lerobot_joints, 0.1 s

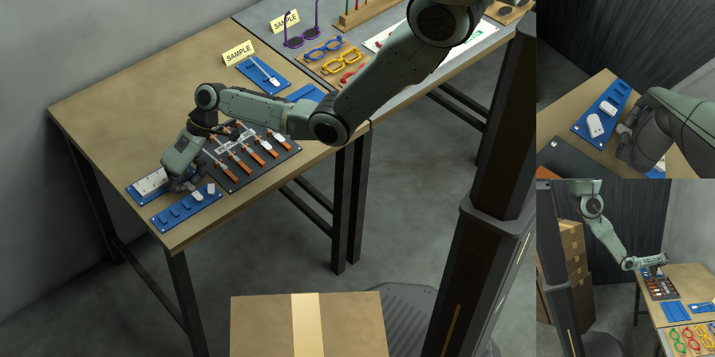R joints -8 24 61 36 -73 -76, 620 197 -6, 0 0 -100, 23 97 0, 3, tips 22 40 129, 24 72 130, 8 53 78, -13 50 70. Torso joints 741. Base. Camera -288 944 1324, 43 -50 -75, -80 -60 -5
{"j1.pos": -7.8, "j2.pos": 24.0, "j3.pos": 60.8, "j4.pos": 36.0, "j5.pos": -73.2, "j6.pos": -76.1, "grip.pos": 3, "thumb_x.pos": 22.2, "thumb_y.pos": 40.0, "thumb_z.pos": 128.5, "index_x.pos": 24.2, "index_y.pos": 71.8, "index_z.pos": 130.5, "middle_x.pos": 8.0, "middle_y.pos": 52.7, "middle_z.pos": 78.5, "ring_x.pos": -13.3, "ring_y.pos": 49.7, "ring_z.pos": 70.3, "t1.pos": 741.0, "forward.pos": 0.0, "left.pos": 0.0, "turn_left.pos": 0.0}

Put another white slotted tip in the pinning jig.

{"j1.pos": -7.8, "j2.pos": 23.3, "j3.pos": 64.8, "j4.pos": 35.5, "j5.pos": -75.9, "j6.pos": -74.1, "grip.pos": 0, "thumb_x.pos": 22.6, "thumb_y.pos": 44.9, "thumb_z.pos": 126.4, "index_x.pos": 25.0, "index_y.pos": 67.0, "index_z.pos": 128.4, "middle_x.pos": 8.0, "middle_y.pos": 53.1, "middle_z.pos": 76.8, "ring_x.pos": -13.3, "ring_y.pos": 50.2, "ring_z.pos": 68.7, "t1.pos": 741.0, "forward.pos": 0.0, "left.pos": 0.0, "turn_left.pos": 0.0}
